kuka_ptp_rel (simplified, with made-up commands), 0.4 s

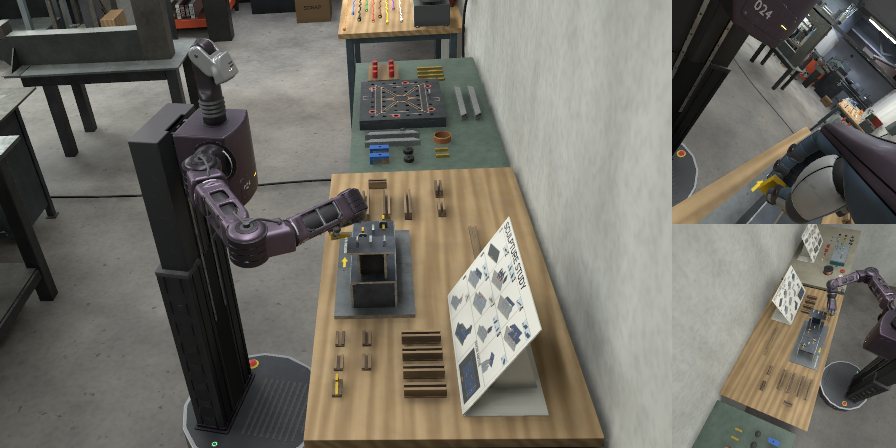R joints 85 54 -88 106 131 -74 -76, 384 -108 249, -8 14 -99, -52 84 16, 0, tips 13 33 103, 20 46 105, 6 45 105, -8 34 51, -17 32 46. Torso joints 771. Base. Camera 806 -1489 1246, -24 80 -56, 97 24 -7

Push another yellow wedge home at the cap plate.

PTP_REL {A1 -0.91, A2 -0.92, A3 -0.30, A4 -2.57, A5 -0.33, A6 -0.46, A7 -1.87}
